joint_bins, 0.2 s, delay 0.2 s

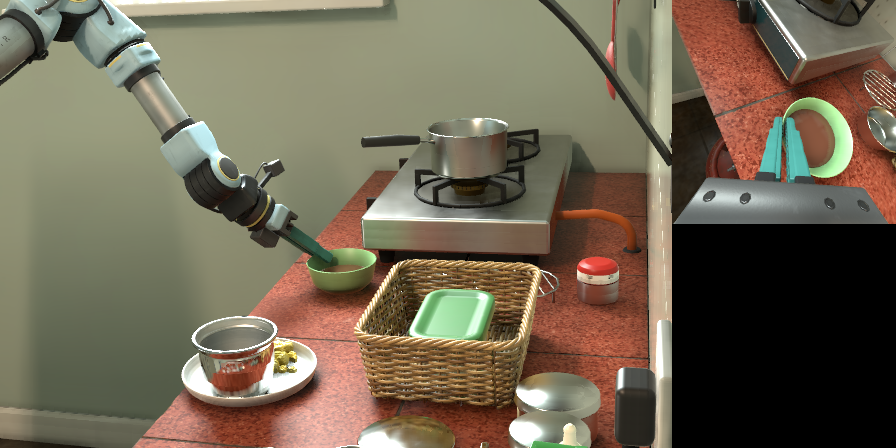R joints 11 62 -38 112 159 36 33, 636 -577 42, 49 -54 -68, -56 -80 23, 5. Torso joints 732. Camera -880 -1079 627, 91 28 -32, 28 -96 -7

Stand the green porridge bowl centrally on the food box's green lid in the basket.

129 108 127 133 114 116 130 0 128
